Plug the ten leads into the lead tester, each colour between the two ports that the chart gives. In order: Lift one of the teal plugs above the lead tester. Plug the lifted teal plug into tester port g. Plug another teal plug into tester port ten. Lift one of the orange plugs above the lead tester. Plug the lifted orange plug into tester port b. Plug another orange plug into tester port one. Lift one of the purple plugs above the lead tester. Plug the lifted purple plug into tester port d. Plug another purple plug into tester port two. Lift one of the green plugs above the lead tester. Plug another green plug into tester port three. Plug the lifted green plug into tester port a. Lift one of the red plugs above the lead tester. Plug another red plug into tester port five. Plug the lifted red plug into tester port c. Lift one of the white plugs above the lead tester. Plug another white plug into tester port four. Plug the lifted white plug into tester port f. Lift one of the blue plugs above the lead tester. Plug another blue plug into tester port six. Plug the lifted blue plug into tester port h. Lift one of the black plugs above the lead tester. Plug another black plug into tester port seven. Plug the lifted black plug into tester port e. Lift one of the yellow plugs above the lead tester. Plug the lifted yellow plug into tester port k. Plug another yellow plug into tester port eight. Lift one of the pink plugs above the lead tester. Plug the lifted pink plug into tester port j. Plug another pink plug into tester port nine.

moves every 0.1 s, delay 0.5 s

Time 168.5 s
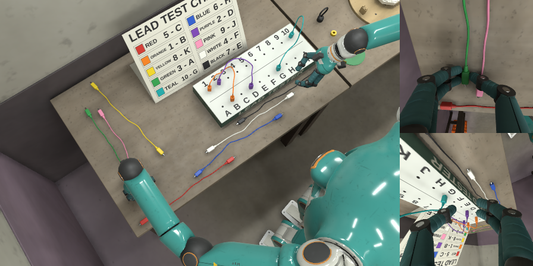C572 R584801405450587497506500400036t500473646i512526647m488526647e682722413 L449832309498600493582505556013t500513643i512484646m488484646e498776256

hold
L499497500500500500500
L499491500502500501500
L498477501505501503500
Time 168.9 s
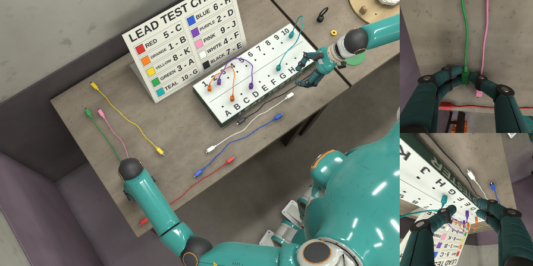C572 R584801405450587497506499400036t500473646i512526647m488526647e682722413 L449832310498600493583505556009t500512643i512486645m488486645e498776256

L498466502507501504500t500494498i500507498m500505499
L498460502510501505500
L497458502513502507500e496492473
L495457501515502508500t500492497i500508497m500507498e497492471
L495457501516502508500t500491497e499494474
